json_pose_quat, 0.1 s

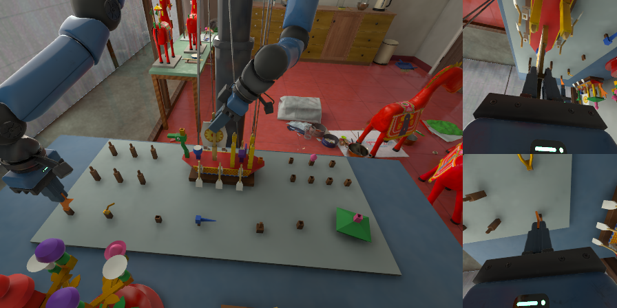R 596 -392 103, 0 -5 -100, 100 0 0, 3. L 387 -16 208, 1 -58 -82, 100 0 1, 16. Base. Camera 869 53 560, -72 -3 -69, -7 100 4
{"right": {"position": [0.596, -0.392, 0.103], "rotation": [0.018, 0.706, 0.707, -0.020], "gripper": 0.003}, "left": {"position": [0.387, -0.016, 0.208], "rotation": [0.217, 0.674, 0.674, -0.212], "gripper": 0.016}, "base": [0.000, 0.000, 0.000]}

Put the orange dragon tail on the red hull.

{"right": {"rotation": [0.019, 0.707, 0.707, -0.019], "gripper": 0.000}, "left": {"position": [0.387, -0.016, 0.207], "rotation": [0.216, 0.674, 0.674, -0.212], "gripper": 0.009}}
